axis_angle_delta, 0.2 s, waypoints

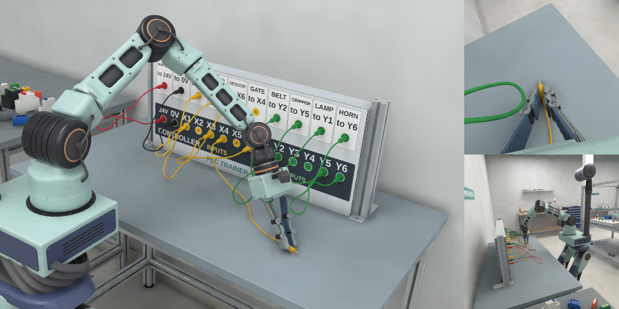R 408 -391 24, -14 -47 -87, -96 28 0, 11. Base. Camera -715 -863 796, 79 46 -41, 52 -85 6

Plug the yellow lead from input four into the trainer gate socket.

position: -0.3 0.6 1.4; rotation: 0.27 -0.03 0.96 2.6; gripper: 0.0
base: 0.0 0.0 0.0
